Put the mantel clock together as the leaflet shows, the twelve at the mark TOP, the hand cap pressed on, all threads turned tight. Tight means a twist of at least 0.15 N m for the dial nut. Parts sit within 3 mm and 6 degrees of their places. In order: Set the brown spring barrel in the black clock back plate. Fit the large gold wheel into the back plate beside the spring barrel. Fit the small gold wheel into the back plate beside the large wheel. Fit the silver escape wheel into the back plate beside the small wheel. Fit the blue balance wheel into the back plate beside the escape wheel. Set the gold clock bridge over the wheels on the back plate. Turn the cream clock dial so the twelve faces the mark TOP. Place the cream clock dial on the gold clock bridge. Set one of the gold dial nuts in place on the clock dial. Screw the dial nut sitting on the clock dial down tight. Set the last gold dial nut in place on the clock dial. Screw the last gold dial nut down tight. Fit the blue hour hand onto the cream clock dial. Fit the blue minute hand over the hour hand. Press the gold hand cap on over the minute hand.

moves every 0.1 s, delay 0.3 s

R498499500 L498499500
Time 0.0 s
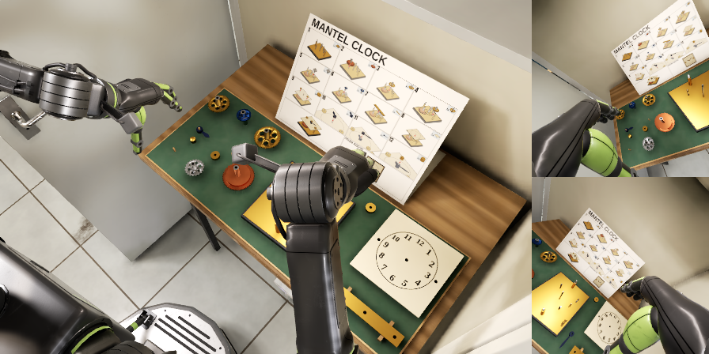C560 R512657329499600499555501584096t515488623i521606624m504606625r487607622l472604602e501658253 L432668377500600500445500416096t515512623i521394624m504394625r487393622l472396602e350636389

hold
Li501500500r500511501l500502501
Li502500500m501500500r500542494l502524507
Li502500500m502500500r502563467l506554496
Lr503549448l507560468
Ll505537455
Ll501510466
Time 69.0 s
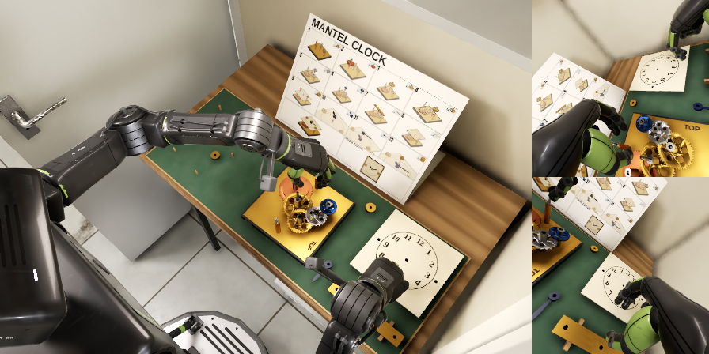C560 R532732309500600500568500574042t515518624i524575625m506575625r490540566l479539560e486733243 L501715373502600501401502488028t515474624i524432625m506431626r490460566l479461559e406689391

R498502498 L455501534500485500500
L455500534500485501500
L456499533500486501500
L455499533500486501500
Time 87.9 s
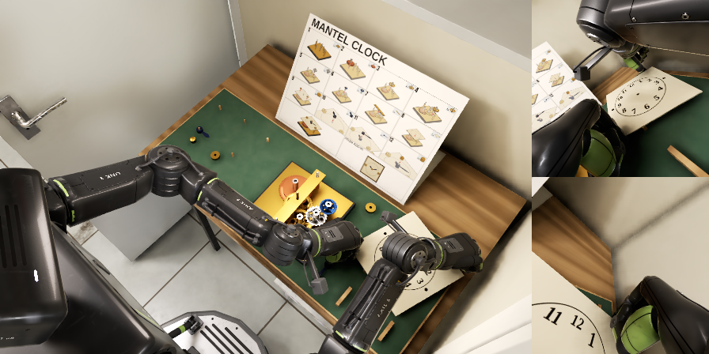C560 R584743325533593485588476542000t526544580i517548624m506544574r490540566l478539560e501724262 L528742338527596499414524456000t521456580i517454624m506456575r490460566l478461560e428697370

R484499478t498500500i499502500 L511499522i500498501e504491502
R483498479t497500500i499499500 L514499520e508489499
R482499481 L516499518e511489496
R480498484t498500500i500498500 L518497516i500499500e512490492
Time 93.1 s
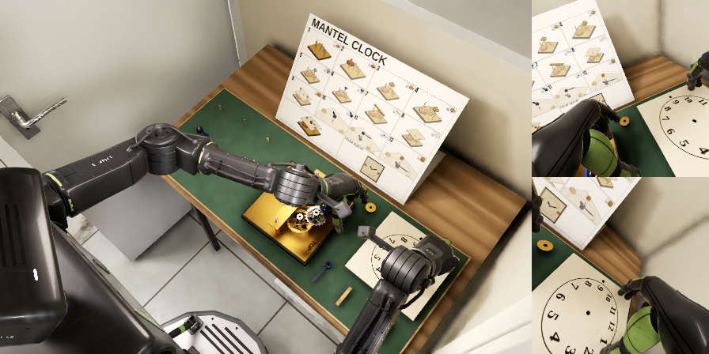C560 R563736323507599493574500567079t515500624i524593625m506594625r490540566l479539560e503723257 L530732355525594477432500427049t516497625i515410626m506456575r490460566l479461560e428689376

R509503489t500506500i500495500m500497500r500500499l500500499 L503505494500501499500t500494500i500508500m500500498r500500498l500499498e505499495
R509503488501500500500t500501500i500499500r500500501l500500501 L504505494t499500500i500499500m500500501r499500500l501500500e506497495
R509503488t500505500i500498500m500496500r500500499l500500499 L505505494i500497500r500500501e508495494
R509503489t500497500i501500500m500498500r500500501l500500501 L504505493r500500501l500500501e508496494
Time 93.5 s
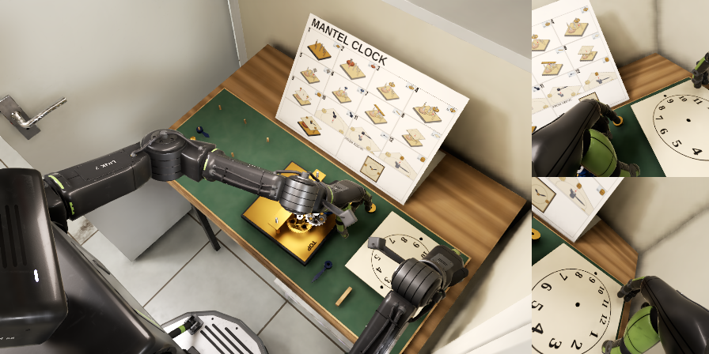C560 R568738319508599493575499567071t515505624i523590625m506592625r490540565l479539559e504723253 L532735353525594477432500427045t515495625i515413626m506456573r490460566l478461559e430690374

R508503490501501500500t500497500 L504505494t500501500
R506504491 L503506495
R504507494 L501508496
R501510497i499500500 L500509498
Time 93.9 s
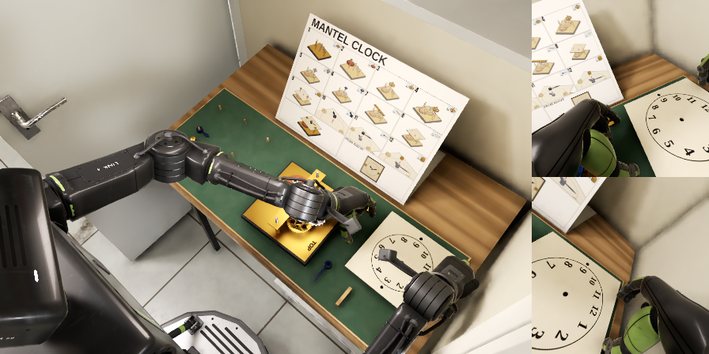C560 R572740314507600495575498566069t515505625i524589625m506589625r490540566l478539560e504723250 L534738350525594477432501427047t515496625i515411626m506456575r490460566l478461560e433688371

R498509500501500500500l501500500 L499509500
R496506502502500501500 L499509499
R494503504503500503500 L499505499
R493500506504500504500
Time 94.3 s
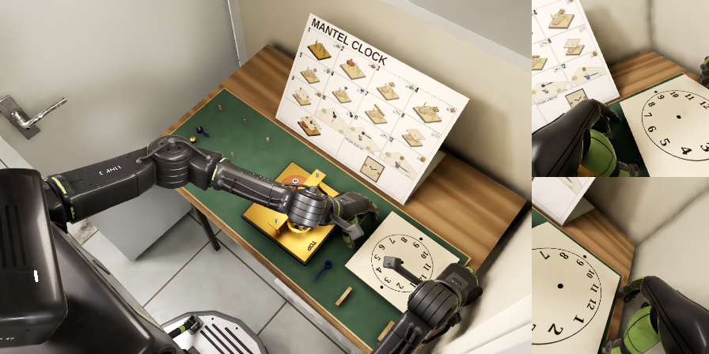C560 R573744312508600495575497566070t515505624i524589625m506589625r490540566l479539560e503724248 L535742349525594477432500427048t515496625i515410626m506456575r490460566l478461560e433690369

R492498507505500505500
R492498507504500505500i501500500
R492498507504499504500
R492498506504499504500 Lt501497500i500503500m500500499
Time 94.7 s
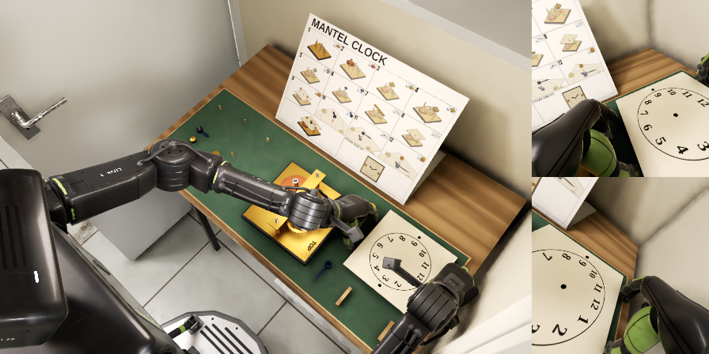C560 R571745315502600501575498566070t514504624i523589625m506589625r490540566l479539560e502724249 L535744349525594477431500427048t515496625i515410626m506456575r490460566l478461560e433691369

R493499504t503499500 Lt502492500i501507500m501500497r500500498l501500498
Lt502487500i501512500r500500497
R496498503t505499500 Lt503489500i502508500m500500497r500500497l501500497
Rt505499500i503499500 Lt503494500i502503500m500500497r500500497
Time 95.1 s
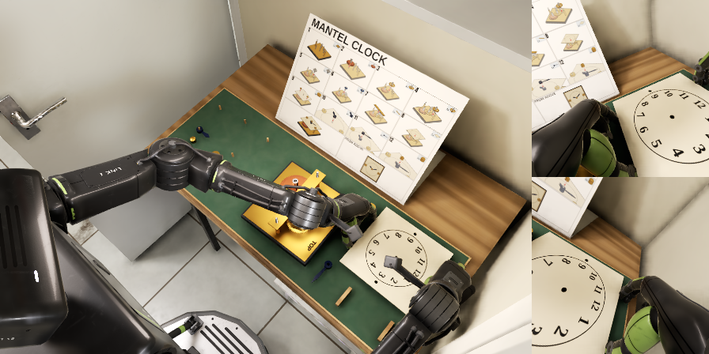C560 R569745316497600506575499566070t512505624i522590625m506589625r490540566l479539560e501725250 L535744350525594477432500427047t513496624i514413625m506456573r490460566l479461559e433691369

Rt506499500 Lt502499500i501498500m500500497r500500497l500500498
R496495502t506499500 L501496497t502501500i501497500m500500497l500499498
R496491502t506499500i503500500 L501492497i501497500m500500499r500499499
R496483503t506499500 L500483496500501499500t503502500m500500501r500499500l500500501
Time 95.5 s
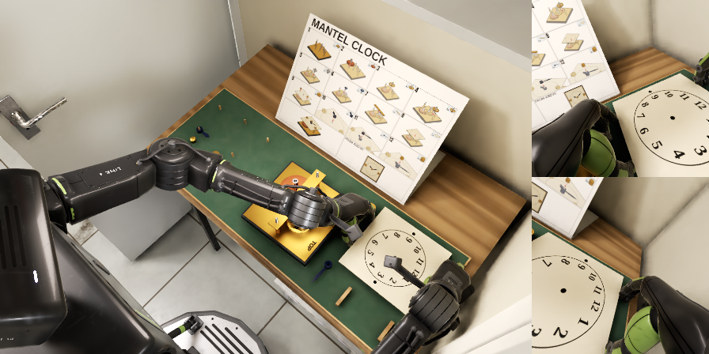C560 R569745316497600506575499566070t513504624i523589625m506589625r490540566l479539560e501725250 L535744350525594477432500427040t513492624i514417625m506456569r490460562l479461556e433691369

R496478503 L500477496i502498501m500500502r500500502
R496479502 L500479496i502498501m500500502
R496485502 L501484495i502498500m500500502r500500502l500500501e503490501
R497491502 L501490495t504503501l500500501
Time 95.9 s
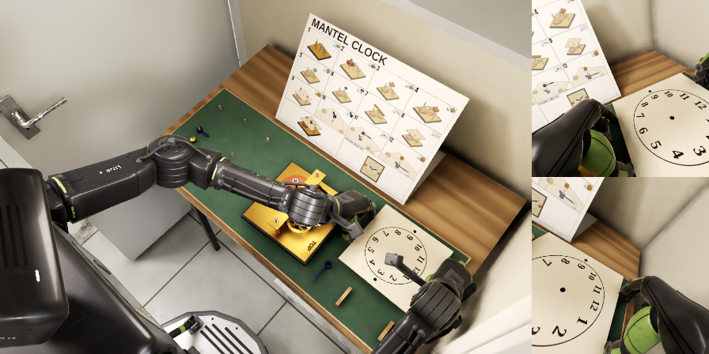C560 R569739317497600506575499566070t514504624i524589625m506589625r490540566l479539560e503723251 L535739350525594478432500427041t511492624i513414625m506456569r490459561l479460556e433689370

Rt505499501 Lm500500502r500500501l501500501
Lr500500501l501500501
hold
R496497503t505500500 L500495496i502498500r500500501l500500501
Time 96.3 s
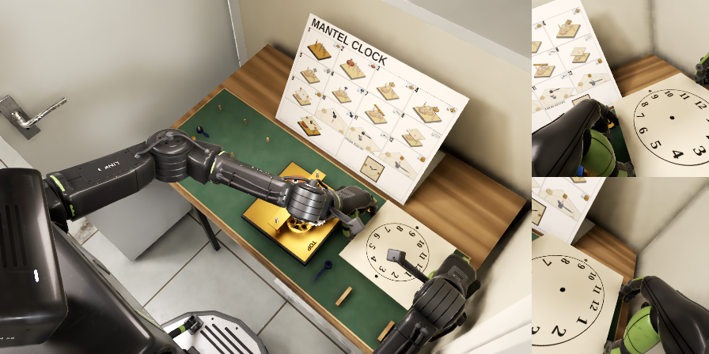C560 R569736316497600506575499566071t515504625i524589625m506589625r490540566l479539560e504722251 L535736350525594478432500427043t511493625i513414625m506456572r490459563l479460557e433687371

R495494504t502502500i501498500m500498500r500500499l500500499 L499492497t504502500
R493489505t501506500i500496500m500496500r500500497l500500498 L498488498
R490481506t501508500m500496500l500500497 L495481499e499488507
R488475507t501506500m500498500r500500497 L492474501e498484510
R486471508t502502500i501499500m500501500r500500497l501500497 L490470502e496485511
